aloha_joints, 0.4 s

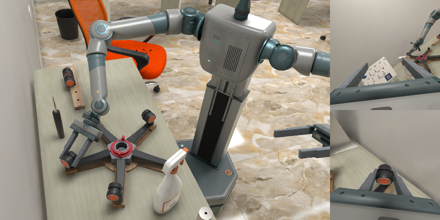R joints 88 40 -123 87 10 -35 -75, 845 -298 94, 84 6 -54, 7 -100 0, 56. L joints 29 103 -35 115 17 30 -127, 560 406 466, 68 -73 -7, -69 -60 -42, 128. Torso joints 831. Base. Camera 1264 358 1092, -64 -35 -68, -56 82 9
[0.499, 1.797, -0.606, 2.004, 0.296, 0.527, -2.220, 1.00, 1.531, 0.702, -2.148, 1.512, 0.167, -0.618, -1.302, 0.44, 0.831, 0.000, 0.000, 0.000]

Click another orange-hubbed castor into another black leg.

[0.460, 1.781, -0.556, 1.996, 0.264, 0.515, -2.186, 1.00, 1.453, 0.678, -2.122, 1.432, 0.112, -0.581, -1.268, 0.36, 0.829, 0.000, 0.000, 0.000]
